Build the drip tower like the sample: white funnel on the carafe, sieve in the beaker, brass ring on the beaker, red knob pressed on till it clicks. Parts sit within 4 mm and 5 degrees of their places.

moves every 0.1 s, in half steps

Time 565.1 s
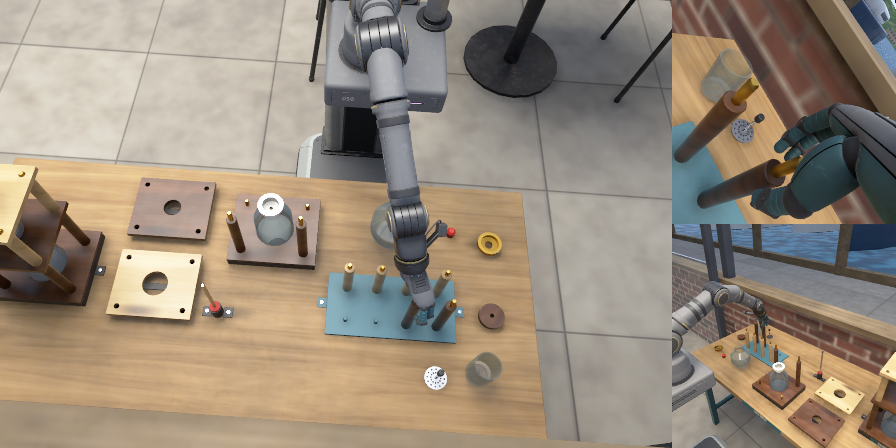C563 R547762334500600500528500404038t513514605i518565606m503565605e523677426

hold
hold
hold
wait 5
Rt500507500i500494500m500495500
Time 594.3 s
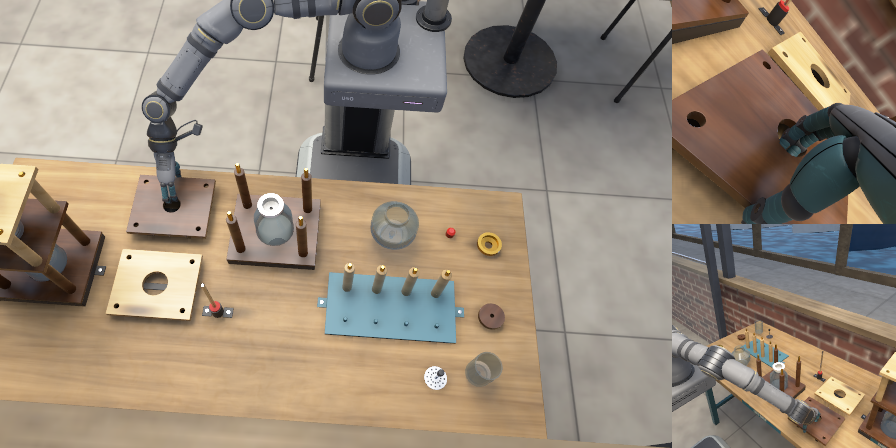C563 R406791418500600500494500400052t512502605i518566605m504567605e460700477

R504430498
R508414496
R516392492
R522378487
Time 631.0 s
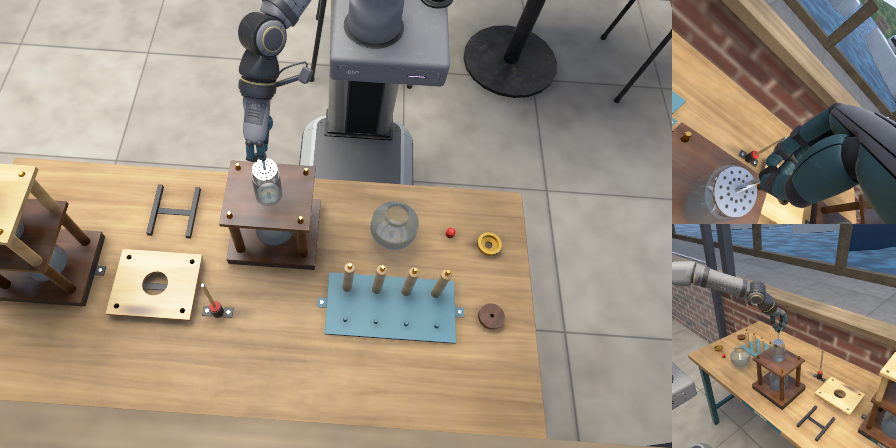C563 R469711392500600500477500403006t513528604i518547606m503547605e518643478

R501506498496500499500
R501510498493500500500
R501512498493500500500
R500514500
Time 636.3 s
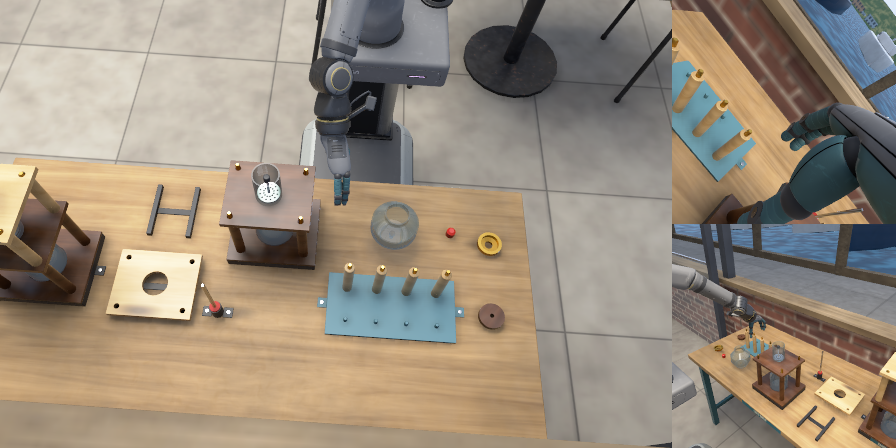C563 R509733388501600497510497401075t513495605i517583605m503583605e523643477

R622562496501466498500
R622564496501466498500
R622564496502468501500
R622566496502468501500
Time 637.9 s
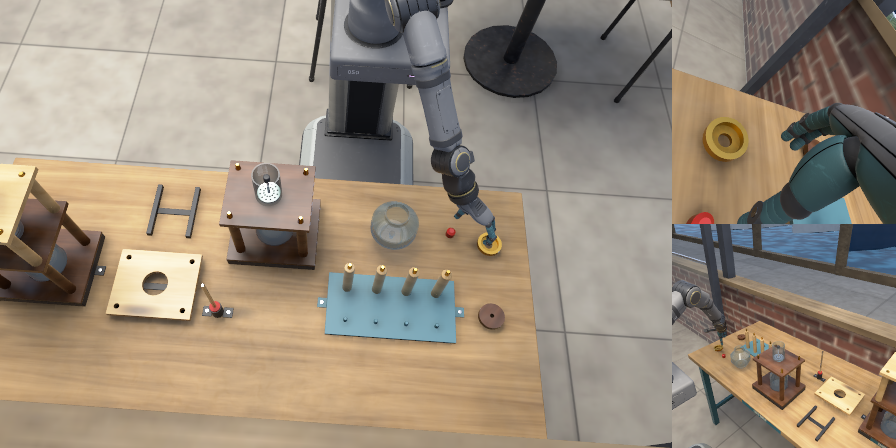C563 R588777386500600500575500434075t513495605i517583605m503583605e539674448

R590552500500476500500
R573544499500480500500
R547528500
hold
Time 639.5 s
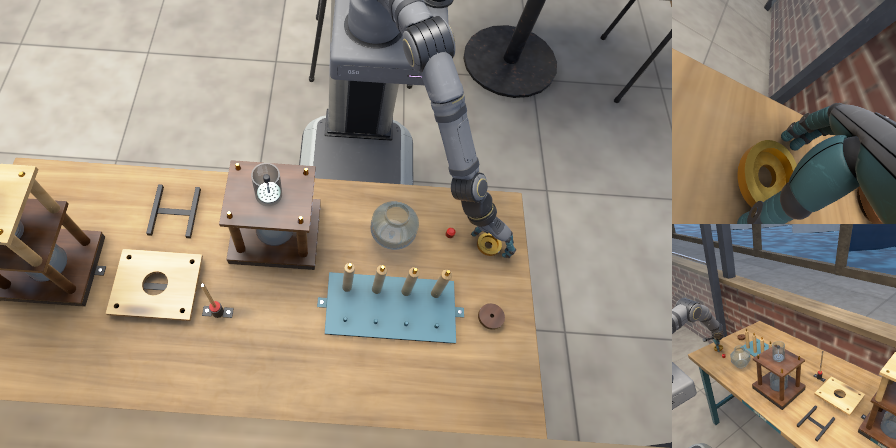C563 R601796385500600500584500445075t513495605i517583605m503583605e549694445

hold
R499500502
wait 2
Rt500504500i500495500m500495500
hold
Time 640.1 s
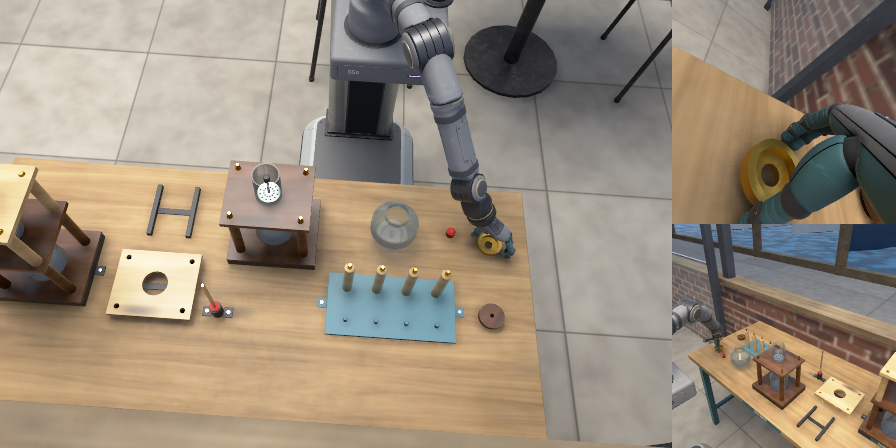C563 R602797385500600500584500445073t513496605i517582605m503582605e549695445

R498498499t500504500i500495500
Rt500503500i500495500m500495500
Rt500504500i500495500m500495500
Ri501495500m500495500
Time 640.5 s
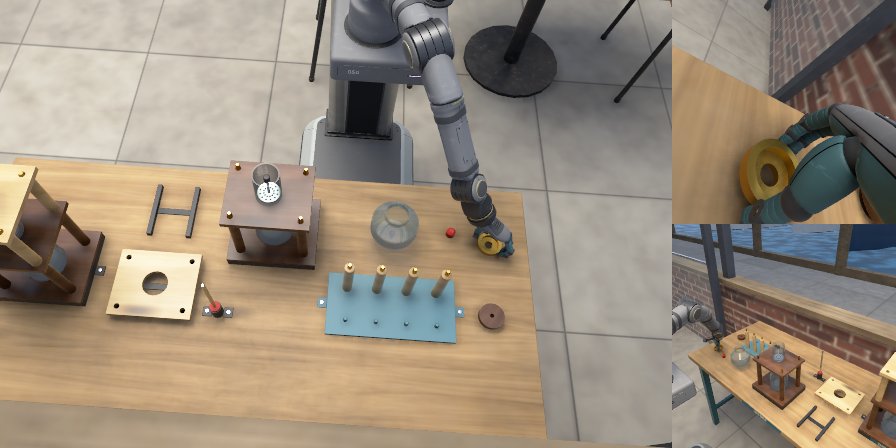C563 R602797385500600500584500445061t513501605i517574605m503575605e549695445

Rt500503500i501495500m500495500
Rt500503500i500495500m500495500
Rt500503500i500499500m500495500
Rt500499500m500495500
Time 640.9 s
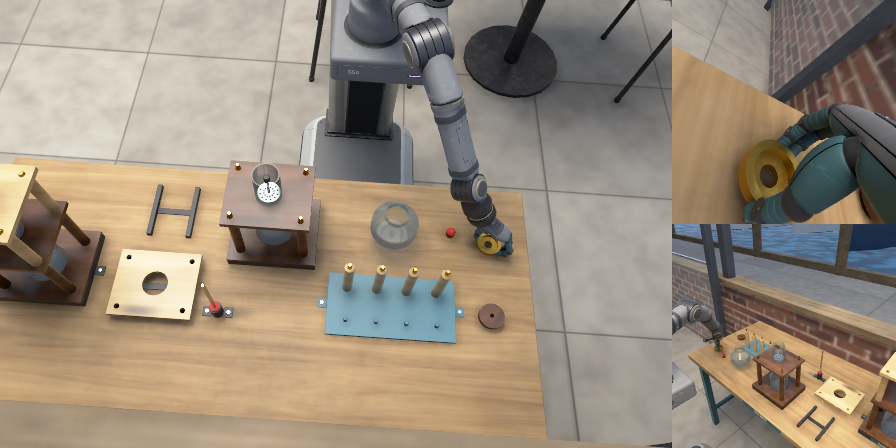C563 R602797385500600500584500445055t513503605i518571605m503570606e549695445

Rt500506500i500495500m500498499
Rt500515500i500490500m500496499
Rt501523498i499486498m500495498
Rm500494499
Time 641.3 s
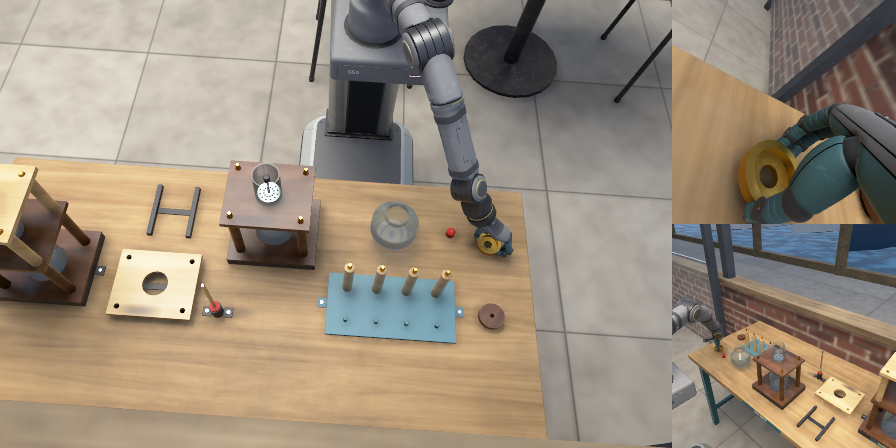C563 R601797385500600500584500445052t513505605i518569605m503569605e549695445

Rt501522498i499486498m500492499
hold
R497490500
R497476500
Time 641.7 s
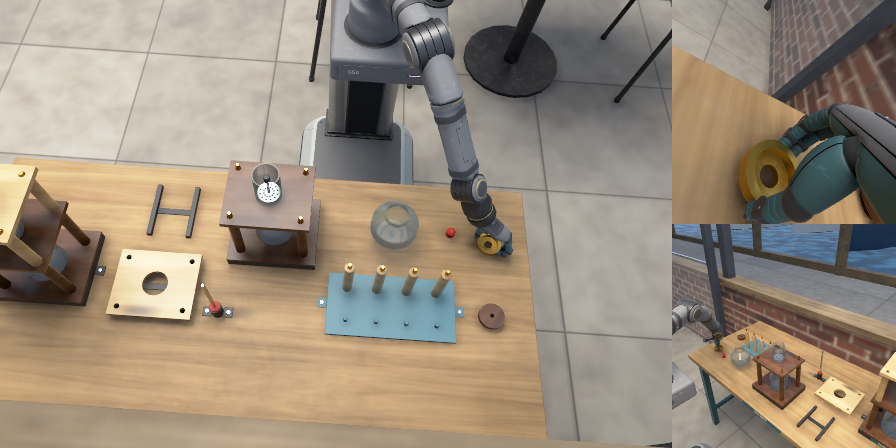C563 R601797385500600500584500445052t513505605i517569605m503569605e549695445

R490456500500502500500
R479442502500506500500
R456428502500512500500
R430418503500518500500
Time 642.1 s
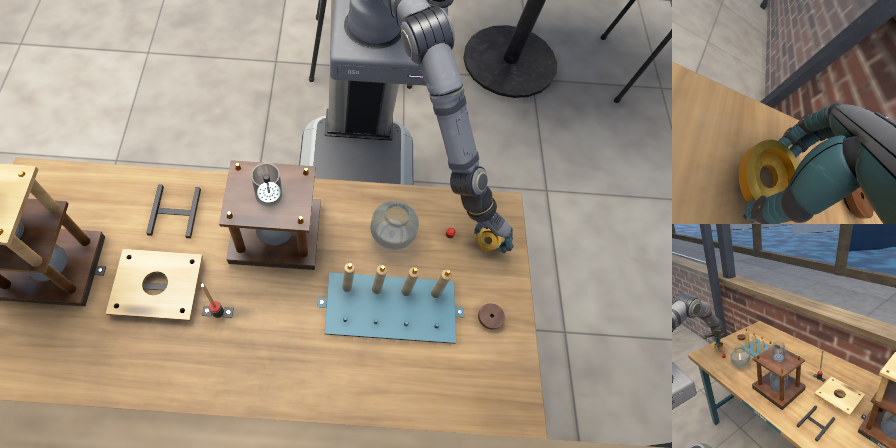C563 R599789385500600500582500443052t513505605i517569605m503569605e546687445

R405412504500524500500
R389410505500528500500e432402527
R381412506502530501500e434406535
R375414507502532501500e439410545
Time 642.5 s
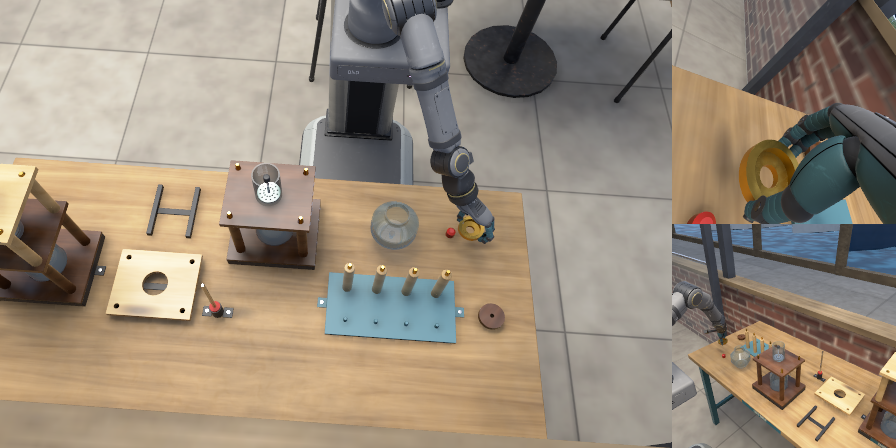C563 R583775386500600499573500432052t513505605i517569605m503569605e535671449

R375416507502532501500e446416549
R372418507500532500500e455422557
R374418506500532500500
R371418506500534500500
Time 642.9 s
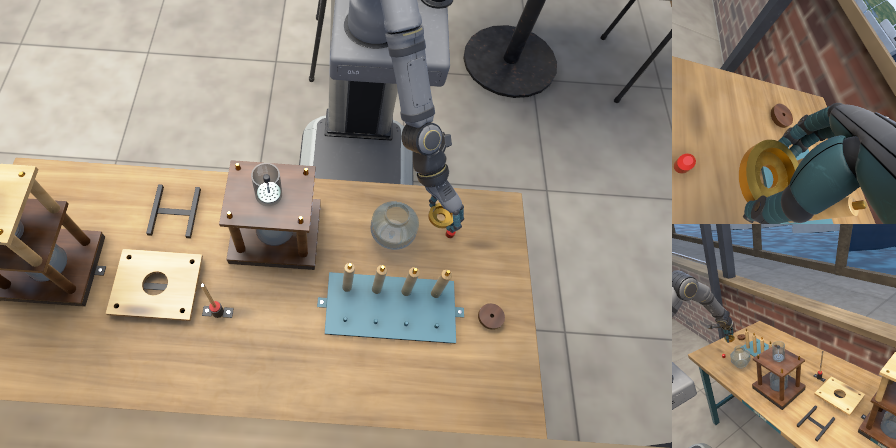C563 R563762387500600500560500420052t513505605i517569605m503569605e527658457

R374418506500534500500
R374418506502534501500
R374420506502534501500
R374420506502534501500
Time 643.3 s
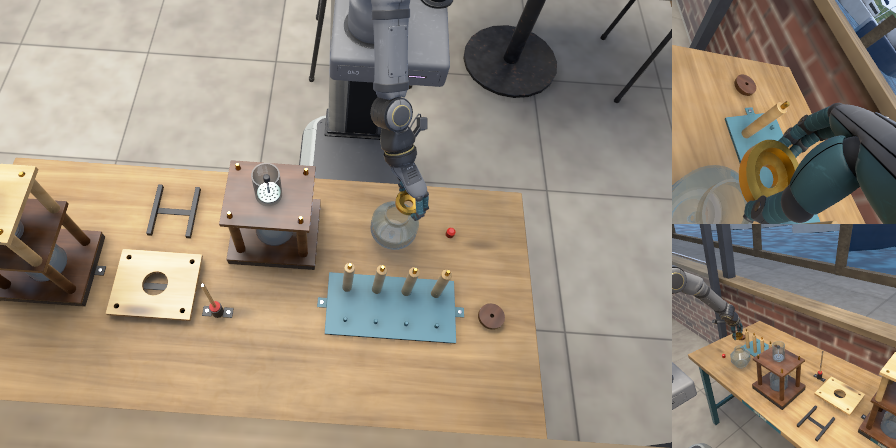C563 R543749388500600500544500410052t513505605i517569605m503569605e525649468

R371422506500534500500
R371422506500534500500
R370424508500536500500
R370428508500536500500
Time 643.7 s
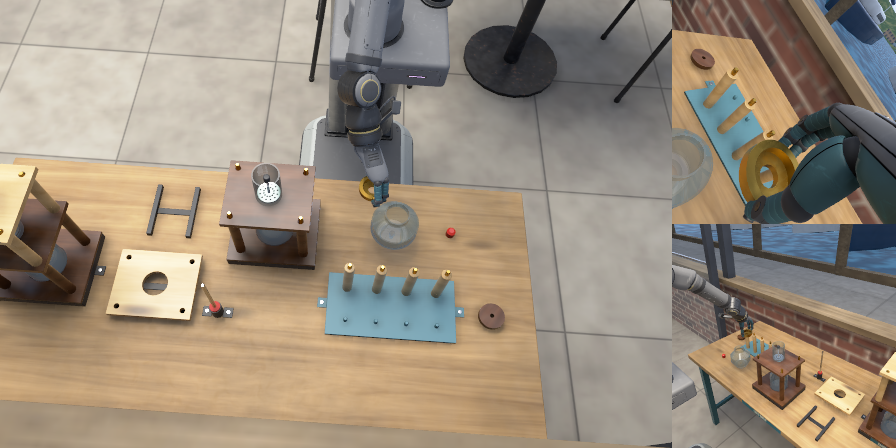C563 R522736389500600500526500403052t513505605i517569605m503569605e525644476

R368432506500536500500
R364434506502534501500
R361440506502534501500t500521498
R358448506502536501500
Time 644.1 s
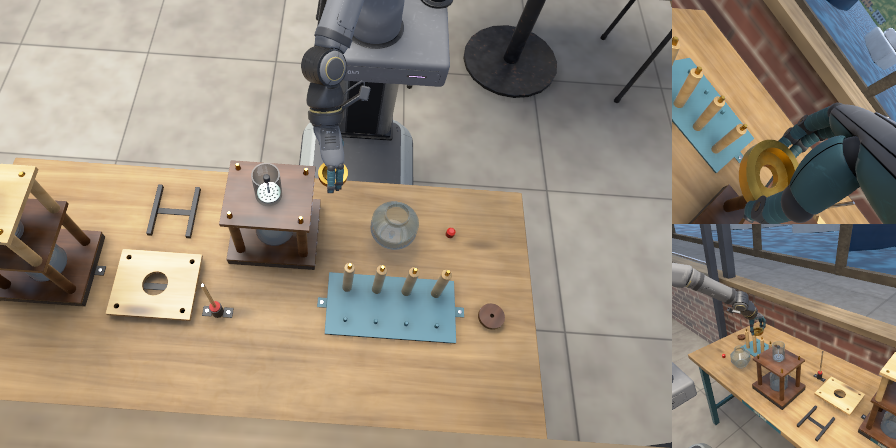C563 R500725390500600500506500400052t513505605i517569605m503569605e523642480

R360464508500536500500
R365482507500536500500
R378500506499534502500
R398516504499530502500
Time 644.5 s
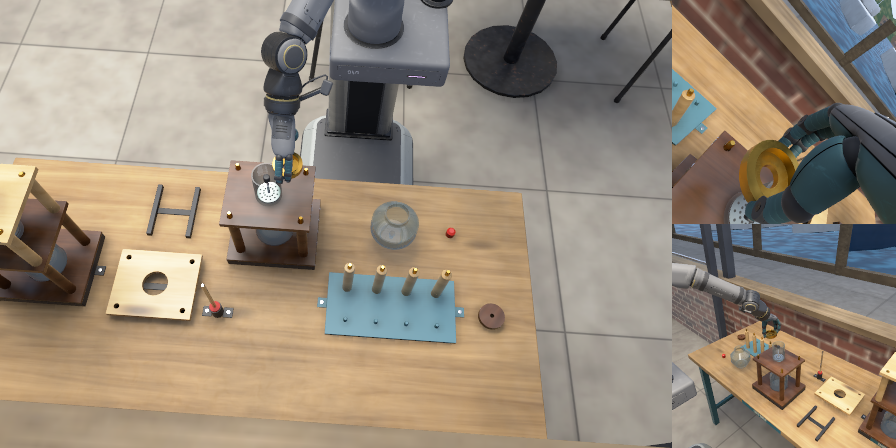C563 R479721392500600500486500401052t512505605i517569605m503569605e519644478

R426520502499522502500
R459514502
hold
hold
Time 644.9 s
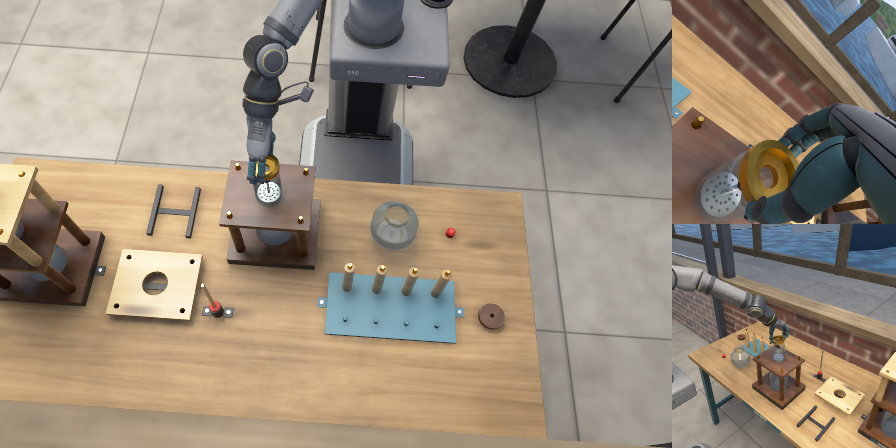C563 R469724392500600500477500403052t512505605i517569605m503569605e517645475

R500500500
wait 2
R500504497
R500508497503500500500
R501512496
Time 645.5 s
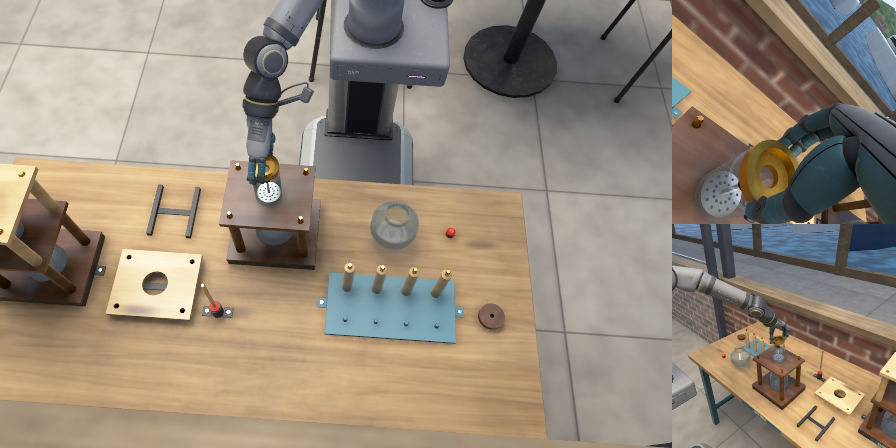C563 R469724392500600500477500403052t512505605i517569605m503569605e516646474

R501514496
R501514496
R500514497e503504490
R500514500
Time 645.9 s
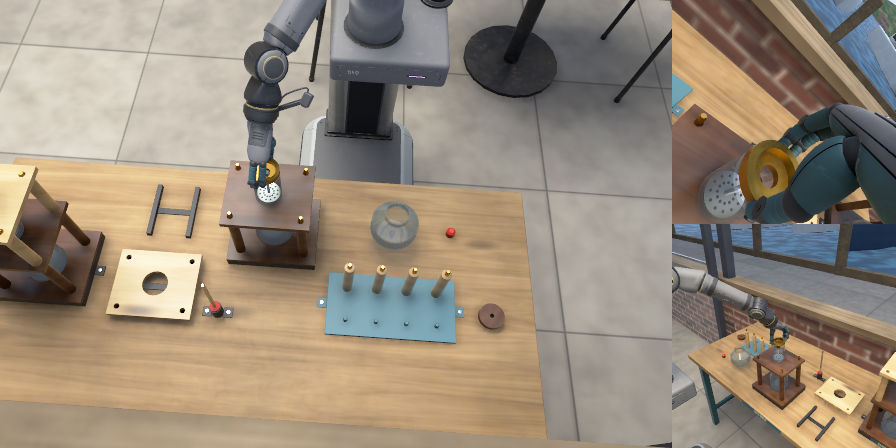C563 R469727391500600501477501403052t512505605i517569605m503569605e516647473

R500514500
R499514502
R499510502
R499506502
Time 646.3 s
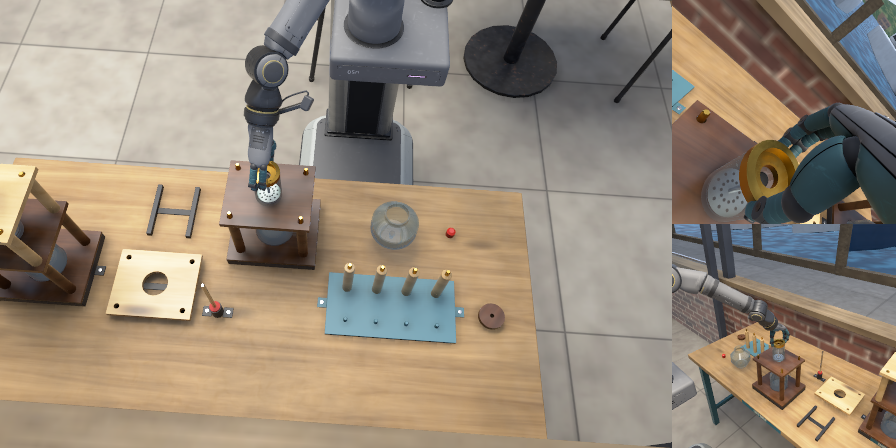C563 R469729391500600501477501403052t512505605i517569605m503569605e516647472

R500502500
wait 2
R500504500t500515499i500490499m500495499
Rt500504500i500497500m500498500
Rt500499500i500501500m500501500
R500504500t500499500i500502500m500502500
Rt500499500i500502500m500502500
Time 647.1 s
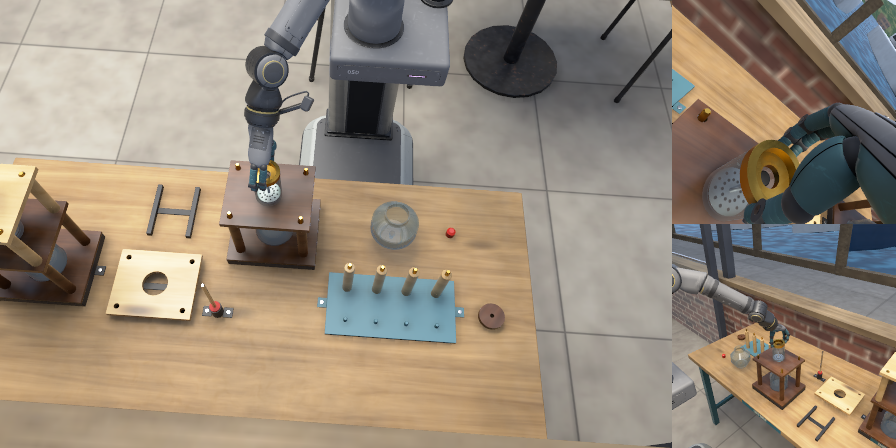C563 R469730392500600501477501403055t512503605i517571605m503571605e516647472

R498500499t500498500i500502500m500503500
R498486499t500494500i500508500m500508500
R498472499t500493500i500509500m500510500
R500458500t501497500
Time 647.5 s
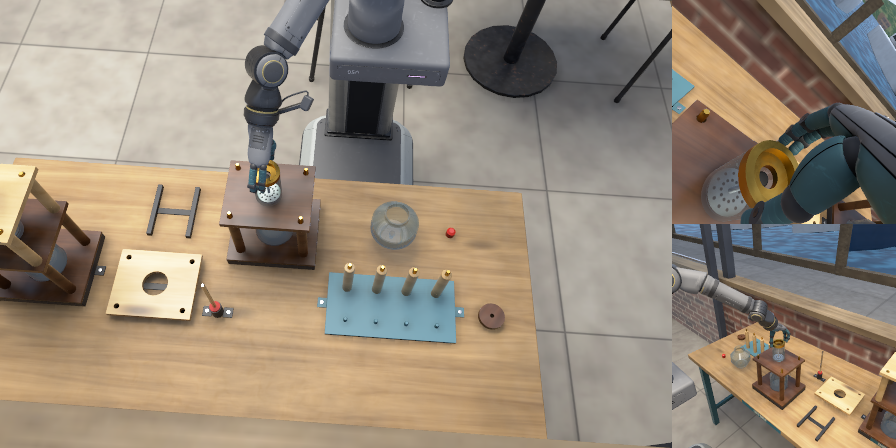C563 R469728391500600501477501403068t512497605i517578605m503578605e516647472

R500454500m501503500
R500466500
hold
R498492499
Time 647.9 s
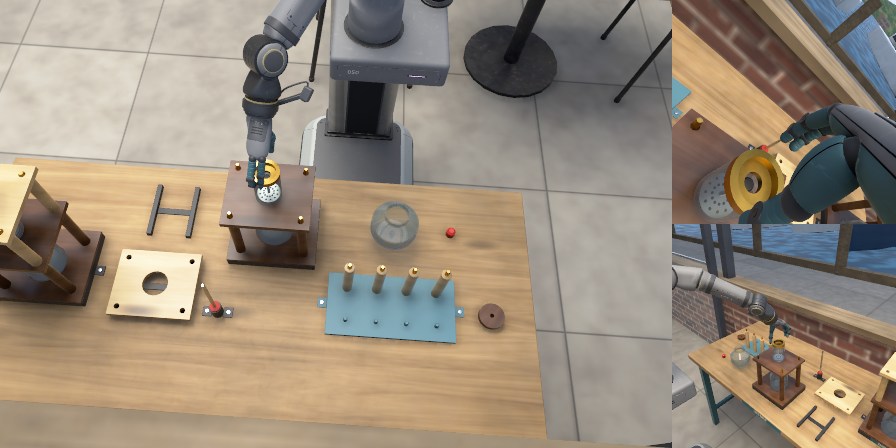C563 R469723392500600501477501403071t513497605i517580605m504581605e518646474

hold
hold
R500500500
R516498492500496500500t500505500i500494500m500495500
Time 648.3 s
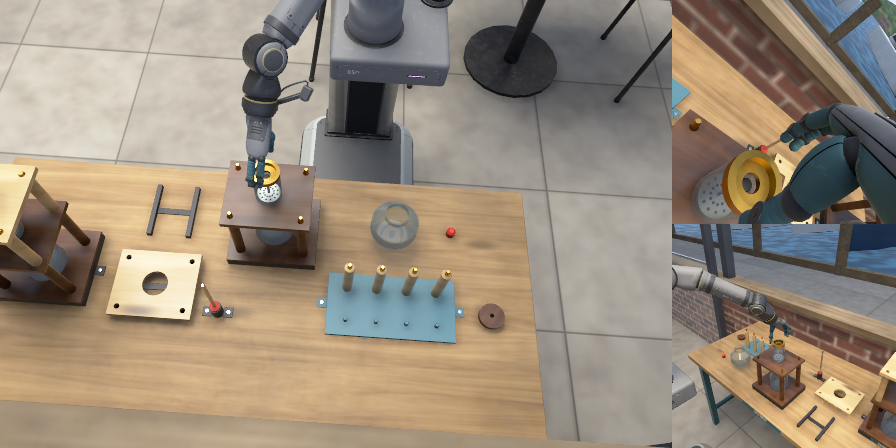C563 R469722391500600501477501403071t513497605i517580605m504581605e518646474

R545492476500492500500t500511500i500488500m500489500
R574494458500484500500t500511500i500488500m500488500
R596506442500480500500t500511500i500494500m500489500
R601528431500476500500t500503500i500495500m500495500
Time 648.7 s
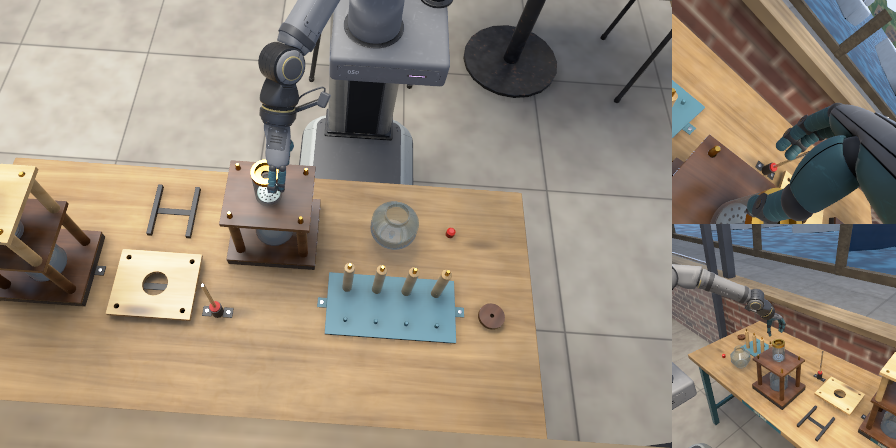C563 R481722385500600501485501401045t513510605i517568605m504567606e520646473

R602548424498476499500t500503500m500497500
R597564423498478499500t500499500i501500500
R591574425498480499500t500505499i500497499m500497499
R585582426498480499500t500501500i500499500m500499500
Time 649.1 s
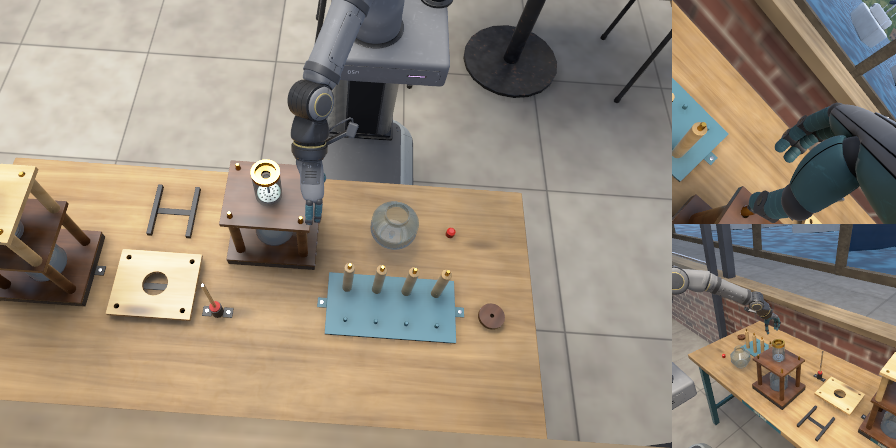C563 R496732372500600501497501400040t513512604i518565605m504565605e522651465

R581588428498480499500t500504500i500497500m500498500
R574592431498482499500t500501500i500500501m500501500
R568594436498484499500
R558592446498486499500i500501500
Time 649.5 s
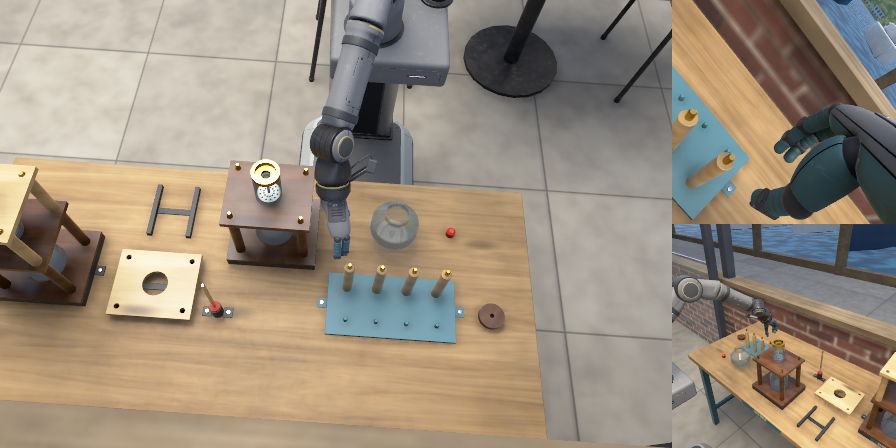C563 R508747361500600500507500400039t513514604i518565606m504565605e523662455

R544588458
R530578473500494500500
R516568485
R508562493
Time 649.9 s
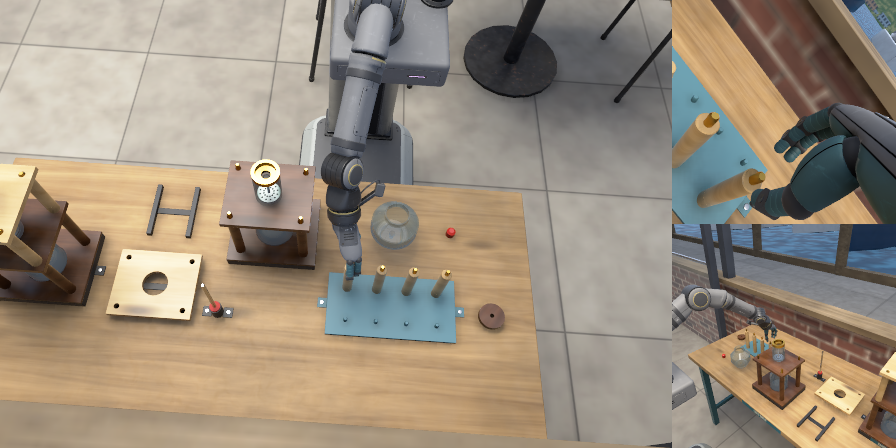C563 R513760356500600501511501401039t513514604i518565605m504566605e523672448

R501558498
R500556500
R499556502
R499548502e494530491
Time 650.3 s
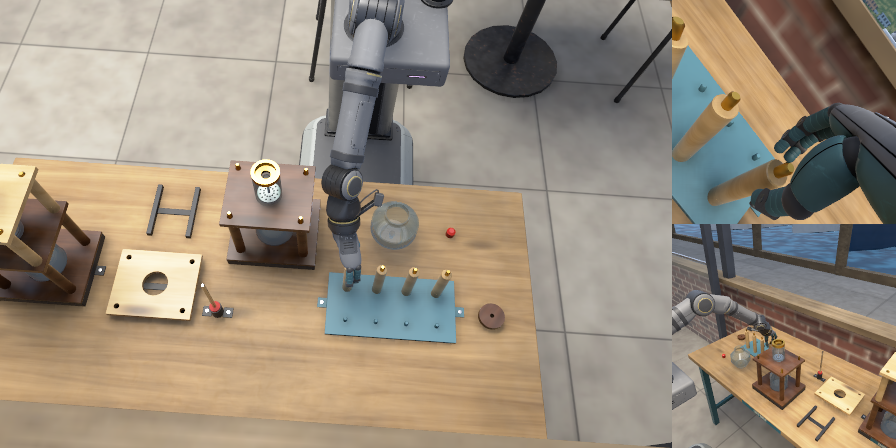C563 R514769356500600501511501401039t513514604i518565605m504566605e521678446

Re498520493
hold
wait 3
R500500500
Rt499505500i500495500m500495500
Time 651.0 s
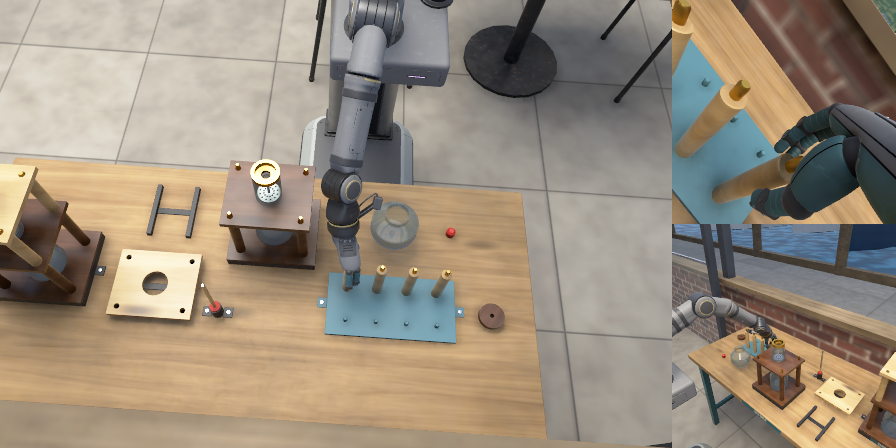C563 R513772356500600501511500401039t513514604i518565605m504566605e521681445

hold
Ri500495500m500495500
Rt500504500i500495500m500495500
Rt500504500i500495500m500495500
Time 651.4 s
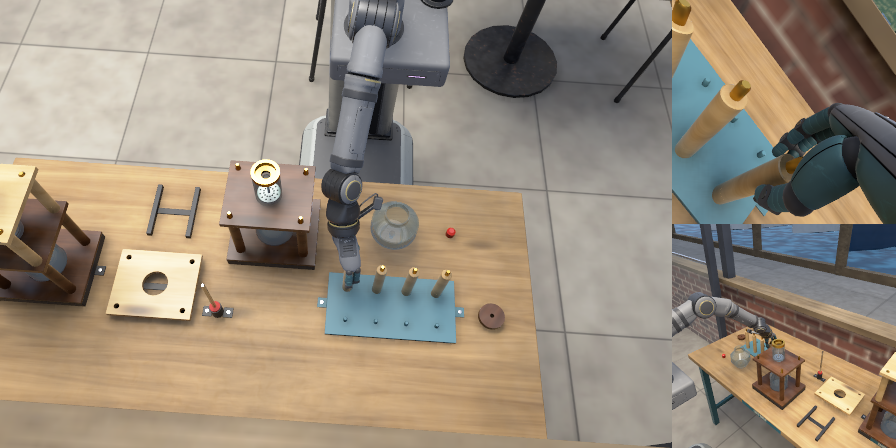C563 R513772356500600500511500401028t512519604i518559605m504560605e521681445

Rt500504500i500495500m500495500
Rt500504500i500495500m500495500
Rt500504500i500495500m500495500
Rt500499500m500495500
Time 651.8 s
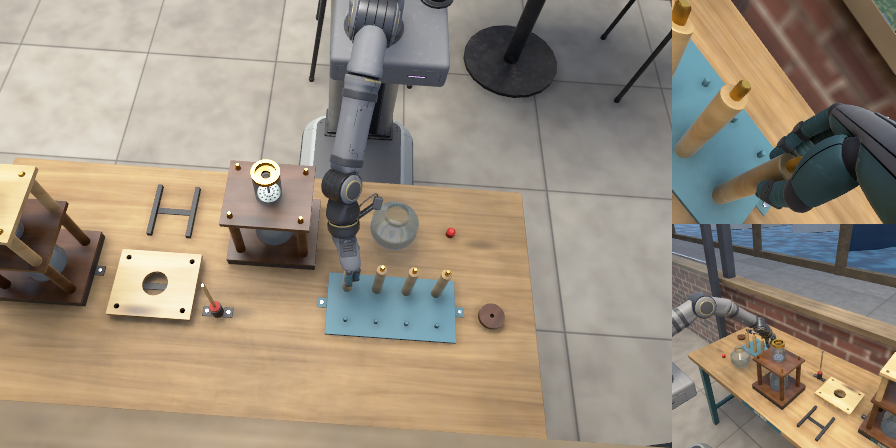C563 R513772356500600500511500401019t513522605i518554606m504554605e521681445

Rt500503499i500498499m500500499
Rt501510497i500495498m500499499
Rt502517495i500492497m500498498
Rt502517495i499490497m500495498
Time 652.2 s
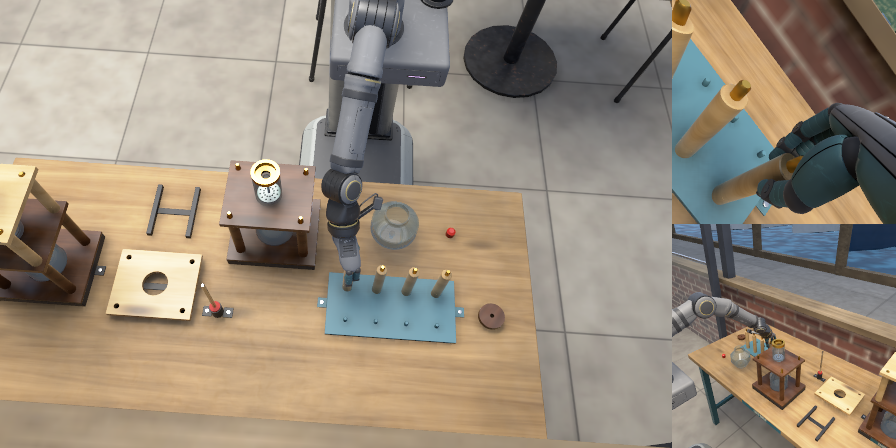C563 R513772356500600501511500401017t513523604i518553605m504553605e521681445

Rt501513496i499491497
R499492502t501510498i499492498m500496499
R499478502
R497464500
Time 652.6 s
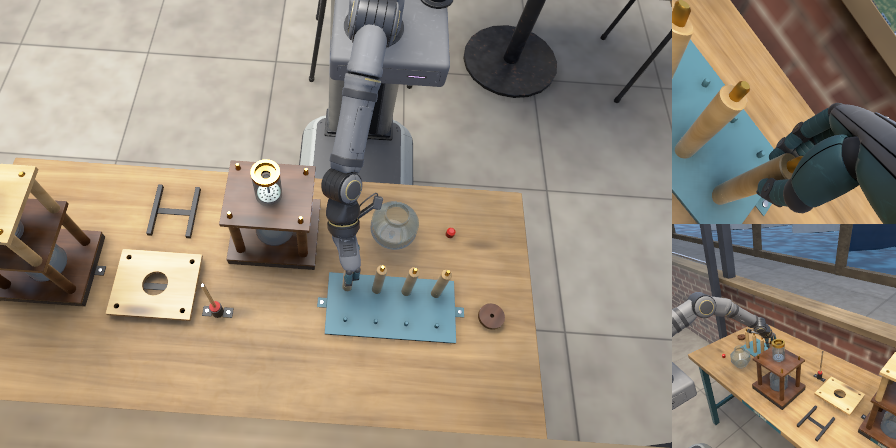C563 R513771357500600501511501401017t513523604i517552605m504553605e521680445

R498456499t501511497m500497499
R494448501
R489442502
R472428504500502500500
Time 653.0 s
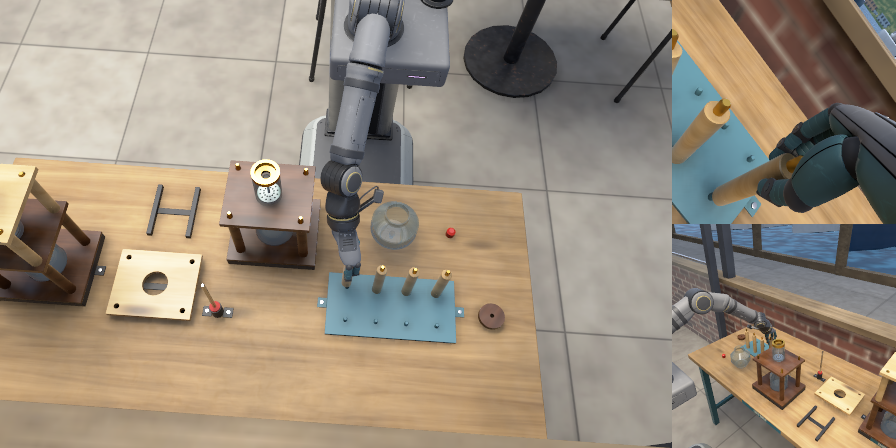C563 R513764357500600500511500401017t513523604i517552606m503553605e522675447

R452416504500506500500
R432406507500508500500
R418400509500510500500
R410398510500512500500
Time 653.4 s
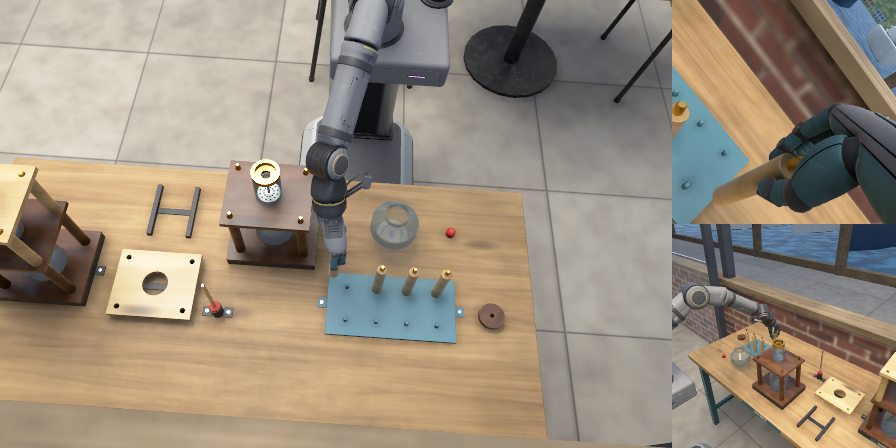C563 R504750357500600500507500400017t513523604i517552606m503553605e520669451

R403398513500514500500t500512497i500492497
R398400516500516500500t501514496i500490497m500496498
R397406521500516500500t501516495i500490496m500495498
R392412527500518500500e477482518
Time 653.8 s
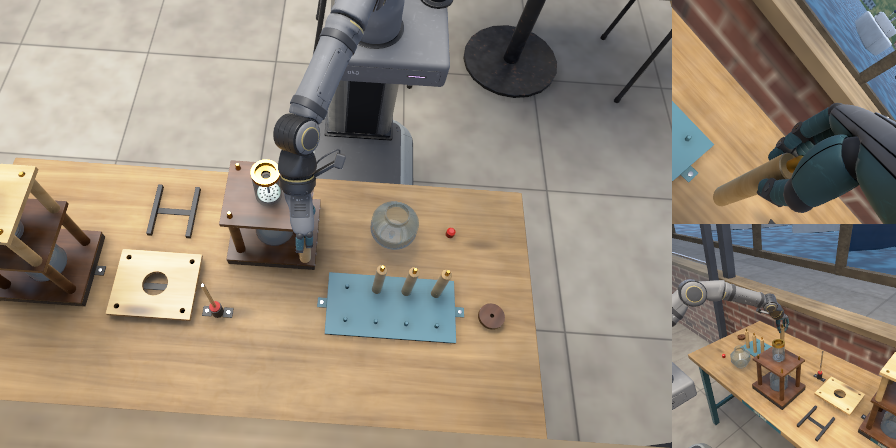C563 R488733360500600500499500400016t512524604i518552605m503553605e517664454

R391418533500518500500e475484516
R389426542500518500500e473484520
R386436550500518500500e470486523
R387450558500518500500
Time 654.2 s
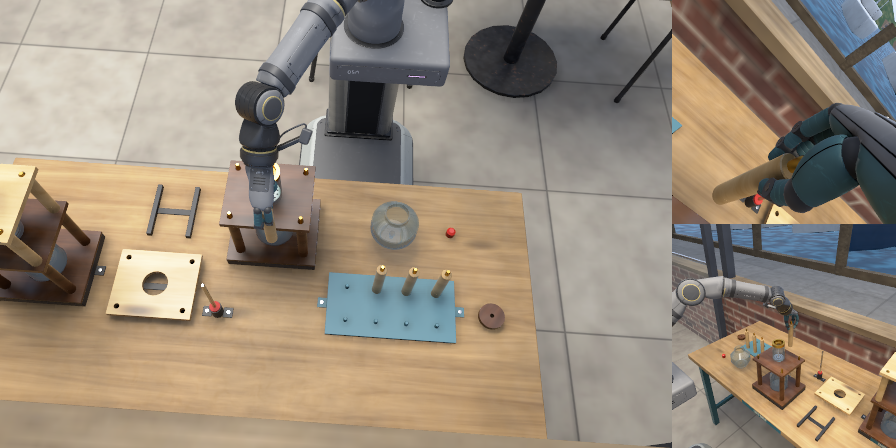C563 R470721366500600500489500401016t512524604i519552605m503553605e512662457

R390466560500518500500t501510497i499493498m501497499
R403482557500516500500
R417494551500514500500
R440502537500510500500i499493498
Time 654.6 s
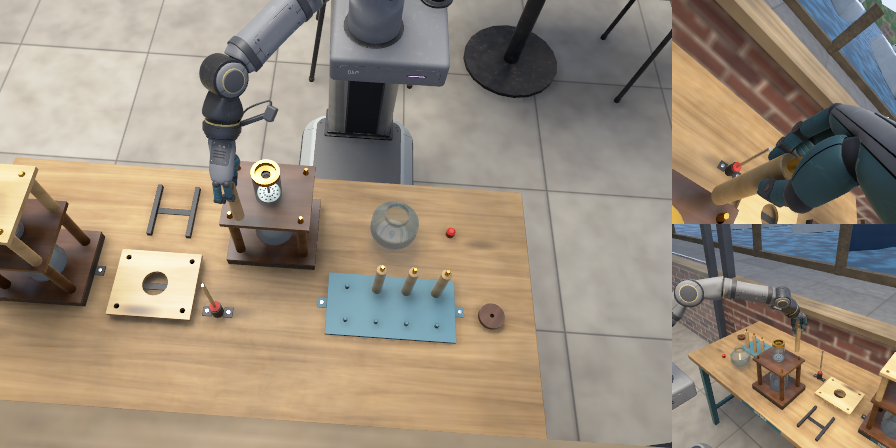C563 R454717375501600500480500402016t512524604i518552605m504553605e507660460

R465502524
R486502509
hold
hold
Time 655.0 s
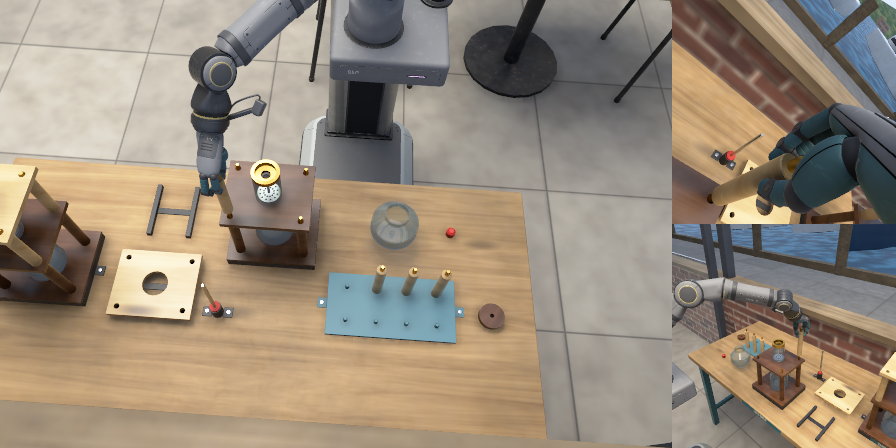C563 R449717378501600500477500403016t512524604i518552605m504553605e505660461

R500500500
R502504501499502502500
R502508501498502503500
R503512502496500502500
R502514501
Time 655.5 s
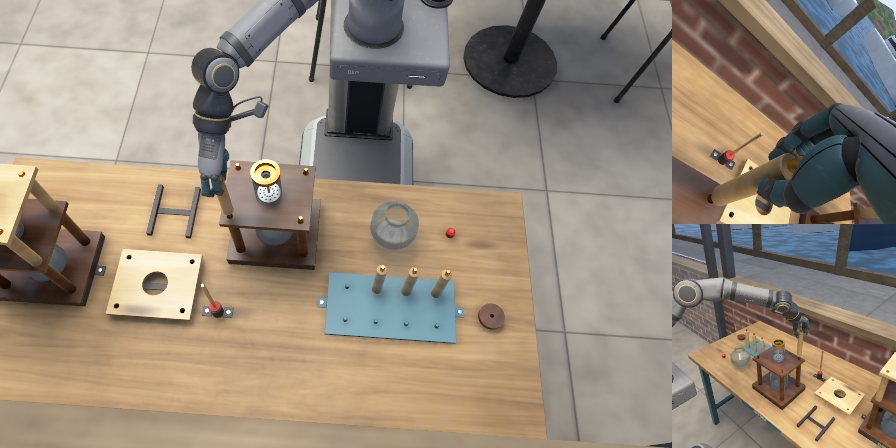C563 R450719378499600499477498403016t512524604i518552605m504553605e506659462

R499514502
R499514502
R500514500
R500514500
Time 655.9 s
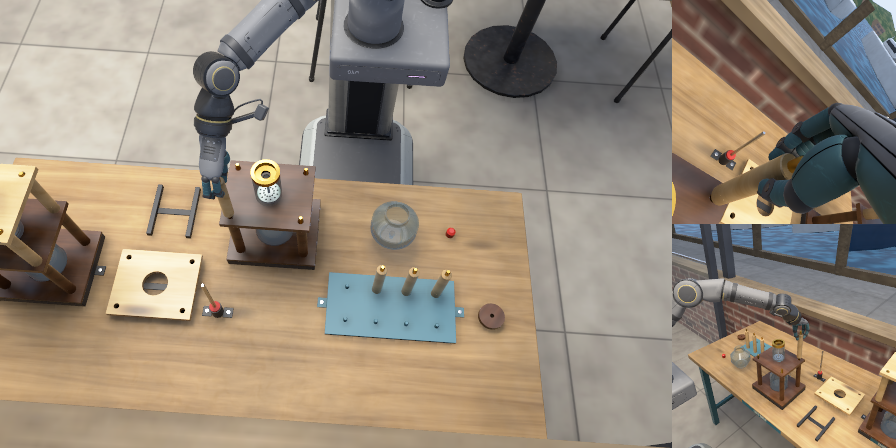C563 R450721379499600498477498403016t512524604i518552605m504553605e505659462

R500514500
R500516500
R500516500
R500516500
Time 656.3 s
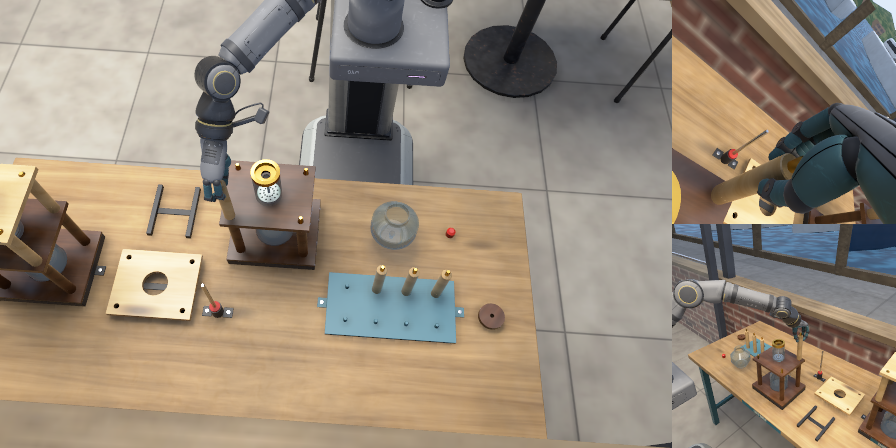C563 R450724379499600498477498403016t512524604i518552605m504553605e505660462

R500512500
R500508500
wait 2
Rt501506499i499496499m500498499
Rt500501500i500499500m500499500
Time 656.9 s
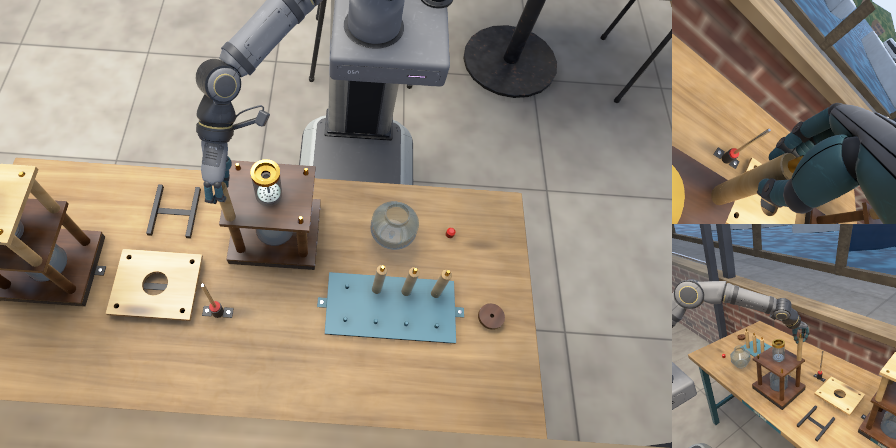C563 R450725378499600498477498403017t512523604i518552605m504553605e505660461

Rt500499500i500501500m500501500
Rt500499500i500502500m500502500
Rt500498500i500502500m500503500
Rt500498500i500503500m500503500
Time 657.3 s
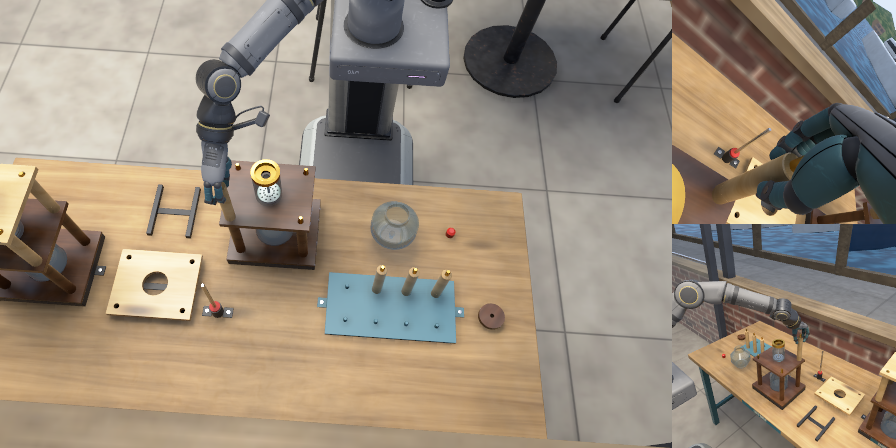C563 R450725379499600498477498403021t512521604i518555605m504556605e505660461

Rt500495500i500506500m500506500
Rt500497500i500506500
hold
hold
hold
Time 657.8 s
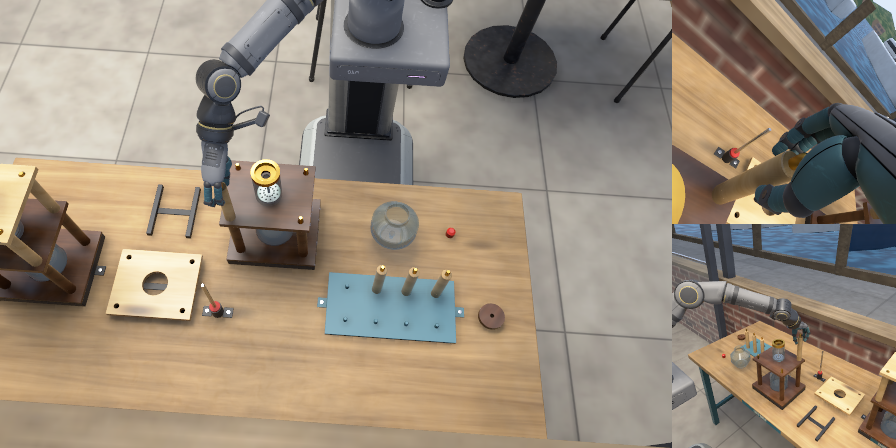C563 R450725379499600498477498403030t512518604i518561606m504561605e505660461

hold
R500474500t501496500i500504500m500504500
R500448500
R503424500
R511422496t500498500
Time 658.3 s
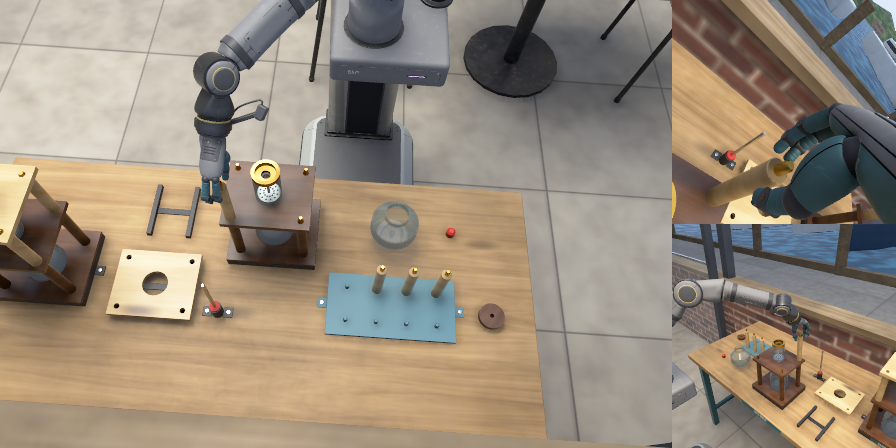C563 R450719379499600498477498403037t513515604i518565606m504565605e505659462

R541438485500494500500
R575464473500488500500
R606494464500482500500
R624518460501480498500
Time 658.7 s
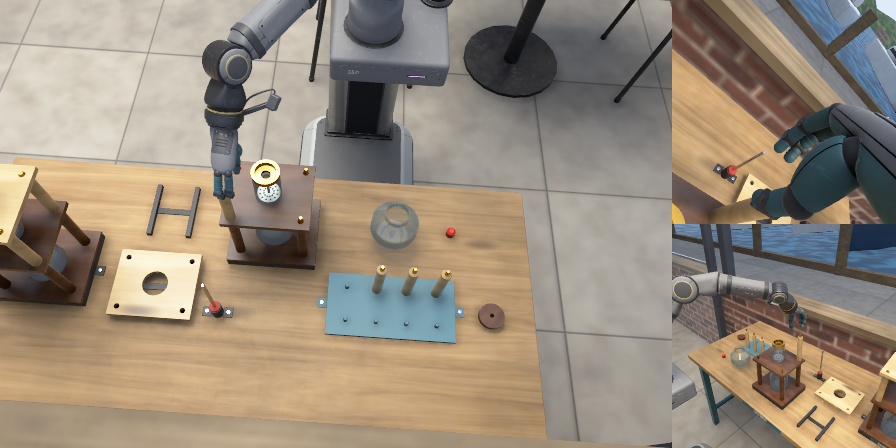C563 R459712375499600498482498402039t513514604i518565606m504565605e510656463

R629536461503478500500
R627550463503478500500
R625560466502476501500
R622566466500476500500
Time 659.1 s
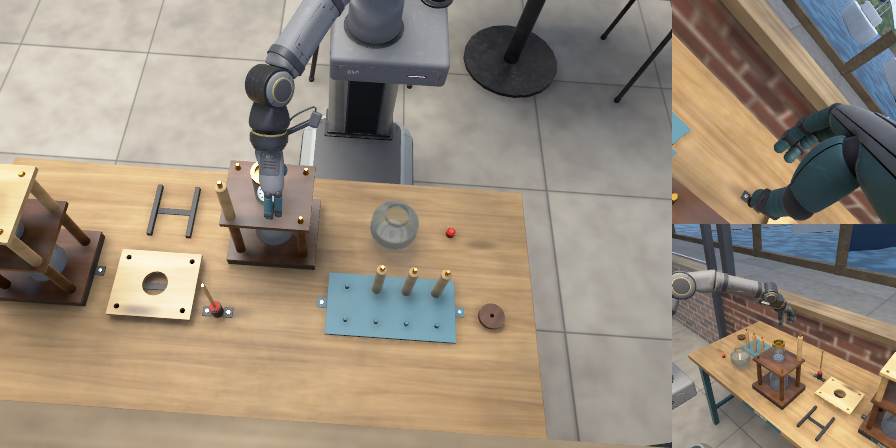C563 R480719369500600499494499400039t513514604i518565606m504565605e516655462

R621570468500476500500
R618574468501476498500e531520476
R618576468501476498500
R617578470501476498500
